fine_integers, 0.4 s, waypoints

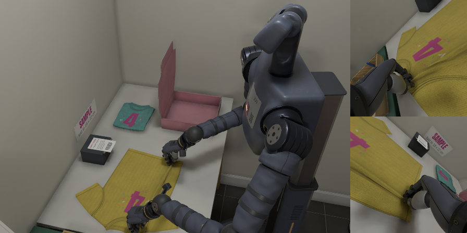R 397 -209 16, 0 0 -100, 93 -36 0, 0, tips 14 39 125, 22 50 126, 4 51 126, -13 47 122, -28 49 109. L 527 123 16, 0 0 -100, -93 36 0, 0, tips 16 -36 125, 21 -51 126, 8 -50 125, -13 -47 122, -27 -49 109. Base. Camera 417 977 1264, -3 -77 -63, -100 3 0
39710,-20881,1635,25920,17737,39,0,1413,3857,12482,2221,5023,12565,358,5113,12589,-1255,4746,12213,-2755,4887,10870,52694,12342,1602,-17703,25920,-30,0,1623,-3613,12486,2135,-5091,12584,764,-5029,12545,-1251,-4684,12198,-2720,-4899,10931,0,0,0

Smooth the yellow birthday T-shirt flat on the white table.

39691,-20985,1629,25942,17744,-50,0,2072,8091,10051,1764,2606,11260,489,3867,11862,-1251,4725,12204,-2752,4892,10870,52814,12335,1689,-17717,25925,10,25,2126,-7882,10028,1761,-2536,11264,481,-3853,11883,-1247,-4749,12190,-2711,-4895,10931,1,0,0
